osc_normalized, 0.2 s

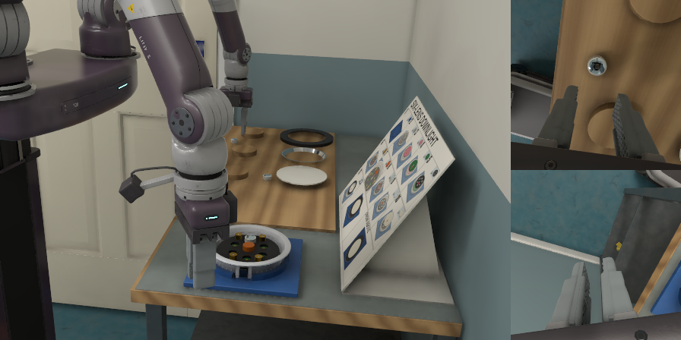R 474 -319 138, 1 0 -100, -60 80 0, 17. L 231 583 62, 0 -2 -100, 98 19 0, 39. Base. Camera 718 -951 553, -25 90 -36, 96 28 4

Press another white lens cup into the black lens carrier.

[0.000, 0.003, 0.001, 0.000, 0.000, 0.000, 0.64, -0.045, 0.113, -0.006, 0.000, 0.000, 0.000, 0.17, 0.000, 0.000, 0.000]
